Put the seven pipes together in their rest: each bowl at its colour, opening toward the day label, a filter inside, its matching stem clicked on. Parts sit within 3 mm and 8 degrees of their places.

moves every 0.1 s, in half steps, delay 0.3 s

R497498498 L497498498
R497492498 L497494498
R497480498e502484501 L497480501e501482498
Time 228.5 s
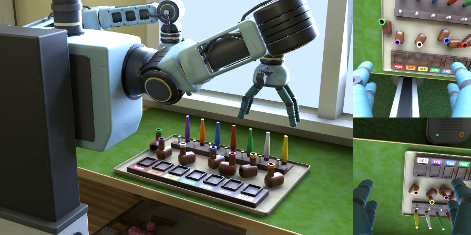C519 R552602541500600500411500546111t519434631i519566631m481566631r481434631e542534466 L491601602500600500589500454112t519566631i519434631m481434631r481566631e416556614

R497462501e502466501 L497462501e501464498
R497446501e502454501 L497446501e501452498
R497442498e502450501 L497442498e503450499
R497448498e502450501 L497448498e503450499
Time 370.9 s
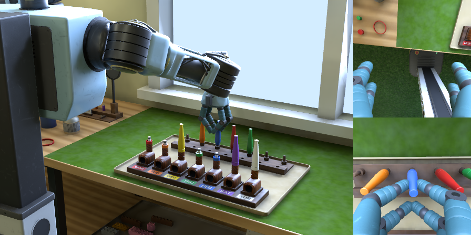C519 R526643627500600500584500446006t519490630i519513630m481505628r481494628e520579551 L406588617500600500589500454112t519566631i519434631m481434631r481566631e331549627

R487428443
R482434407
R483446376
R486458357
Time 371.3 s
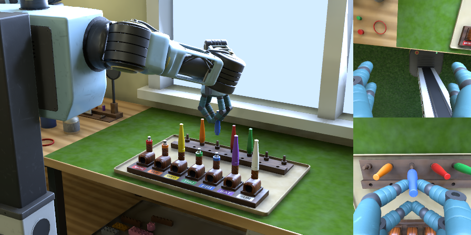C519 R525632625500600500584500446006t519490630i519512630m481505628r481494628e523576549 L405588617500600500589500454112t519566631i519434631m481434631r481566631e331549627

R492470349
R494478345
R492484344
R490488348
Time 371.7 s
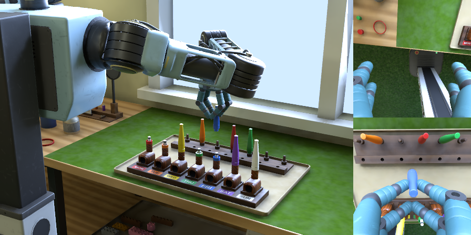C519 R522623604501600501584500446006t519490630i519512630m481505628r481494628e532573531 L406588616500600500589500454112t519566631i519434631m481434631r481566631e331549627

R484494360
R481498380
R482502411
R485502442
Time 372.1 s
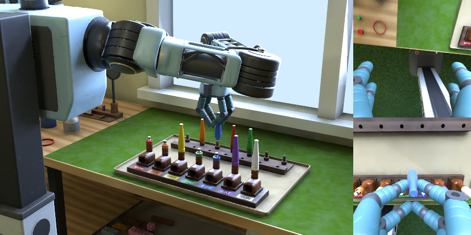C519 R522620581501600501584500446006t519490630i519512630m481505628r481494628e536566505 L406588616500600500589500454112t519566631i519434631m481434631r481566631e331549627

R489502469
hold
hold
hold
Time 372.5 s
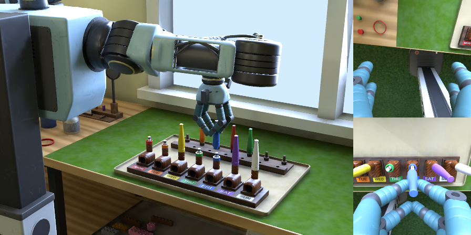C519 R519620564500600501584500446006t519490630i519512630m481505628r481494628e534556490 L406588616500600500589500454112t519566631i519434631m481434631r481566631e332549627

R498500499
R501502503
R501504506498500499500
R503506509
R503506509
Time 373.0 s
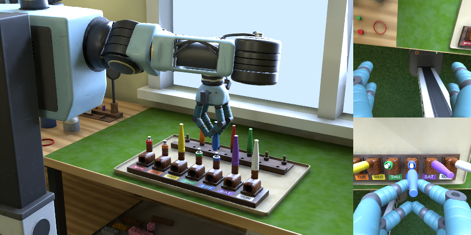C519 R518621563500600500584500446006t519490630i519512630m481505628r481494628e534555488 L406588616500600500589500454112t519566631i519434631m481434631r481566631e332549627

R503506509499500497500
R501508506
R501510503
R500512500
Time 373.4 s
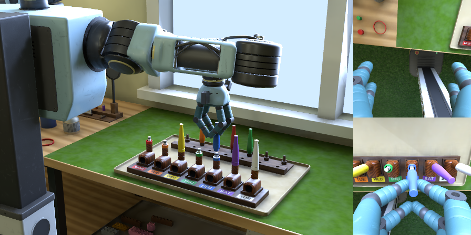C519 R519622564500600499584499446006t519490630i519512630m481505628r481494628e534557490 L406588617500600500589500454112t519566631i519434631m481434631r481566631e332549627

R498514499
R497514498
R497512498
R498512499
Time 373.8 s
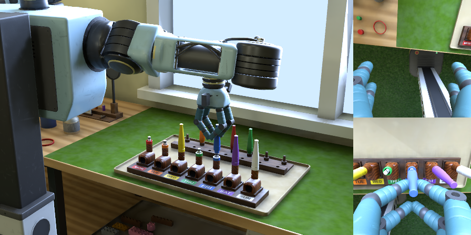C519 R520623565501600499584498446006t519490630i519512630m481505628r481494628e534558491 L406588616500600500589500454112t519566631i519434631m481434631r481566631e332549627

R498512499
R498512499
hold
hold
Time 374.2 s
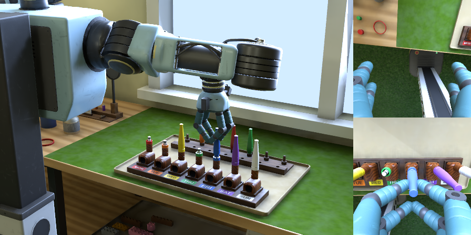C519 R519626565501600499584498446006t519490630i519512630m481505628r481494628e534559492 L406588616500600500589500454112t519566631i519434631m481434631r481566631e332549627

hold
R498510499
R498518499t500522487i500465477m500473481r500527481
R498522499t500523486i500464475m500472479r500528480
R499524497t500523487
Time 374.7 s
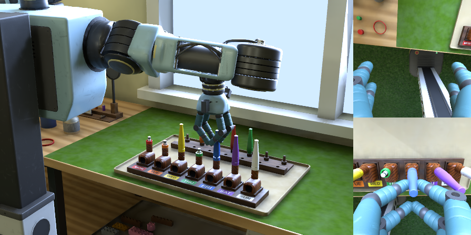C519 R519628565501600499584498446006t519490630i519512630m481505628r481494628e535560492 L406588616500600500589500454112t519566631i519434631m481434631r481566631e332549627

Rm500472479
hold
hold
R502516497
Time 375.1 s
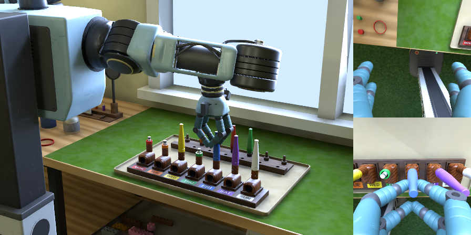C519 R519629565502600500584498446005t519491629i519512630m481505628r481495628e535560492 L405588616500600500589500454112t519566631i519434631m481434631r481566631e332549627

R501508496
R501500496
R499494497
R501490498
R498490499
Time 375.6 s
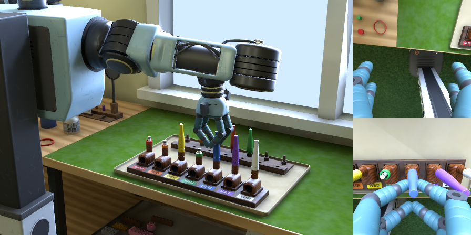C519 R519629565502600500584498446005t519491629i519512629m481505628r481495628e534560492 L405588616500600500589500454112t519566631i519434631m481434631r481566631e332549627

R498490499
hold
hold
hold
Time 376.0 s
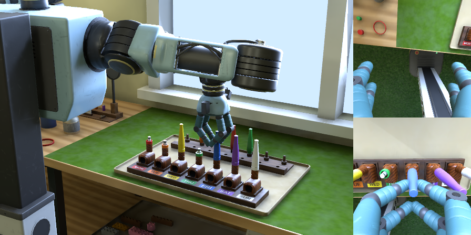C519 R520628565501600499584498446005t519491629i519512630m481505628r481495628e534560492 L406588617500600500589500454112t519566631i519434631m481434631r481566631e332549627

Rt500524486i500464476
hold
Rt500520489i500468481m500476484r500524484
R497504498t500516493i500475487m500482490r500518490
R498508499t500512495i500480491m500487493r500513493
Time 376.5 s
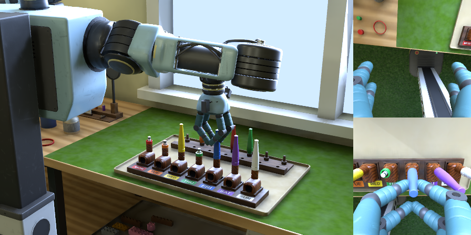C519 R520628565501600499584498446005t519491629i519512630m481505628r481495628e535560492 L406588616500600500589500454112t519566631i519434631m481434631r481566631e332549627

R498508499t500510496i500483493m500490495r500509495
Rt500508497i500486495m500493497r500507497
Rt500507498i500488496m500495498r500505498
Rt500506498i500489496m500496498r500504498
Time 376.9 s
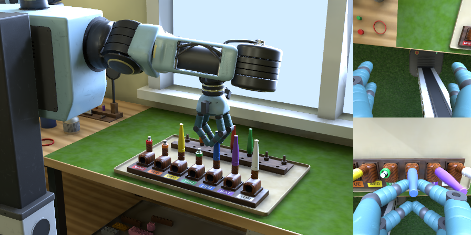C519 R519629565501600499584498446006t519490630i519513630m481505628r481494628e535560492 L406588616500600500589500454112t519566631i519434631m481434631r481566631e332549627

Rm500496498r500503498
Rt500506498i500490497m500497499r500503499
Rt500505498r500503499
Rt500503499i500494498m500498499r500502499
R499500497t500501500i500498500m500499500r500501500
Rt500499500i500502500m500501500r500499500
R498498499t500497500i500504500m500504500r500496500
R498494499t500493499i500507499m500508500r500493500
R500480500t500482500i500516500m500518502r500483502
R506462509t500485501i500511500m500517502r500484502
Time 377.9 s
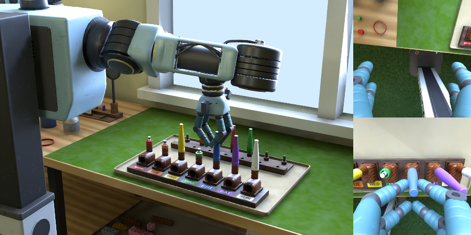C519 R519629565501600499584498446009t519489631i519514631m481506629r481492629e534560492 L406588616500600500589500454112t519566631i519434631m481434631r481566631e332549627

R521444533t500490500m500514501r500487501
R539436561t500498500
R559448589m500504500r500496500
R570470608e511540600
